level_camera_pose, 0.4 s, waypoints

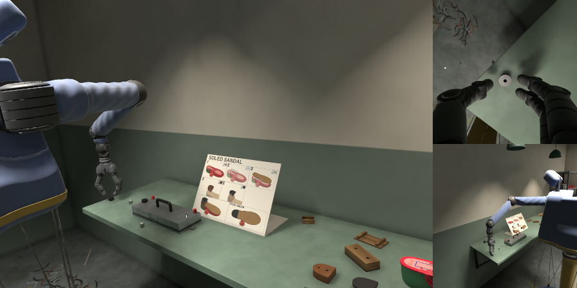R -657 568 1665, 0 100 0, 100 0 1, 46, tips 0 -35 177, 15 34 178, -15 33 178. Base. Camera 620, -2 20 98, 100 8 0
R336642666500600500600500501046t500500500i500500500m500500500 B500500500

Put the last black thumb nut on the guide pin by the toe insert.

R336649666
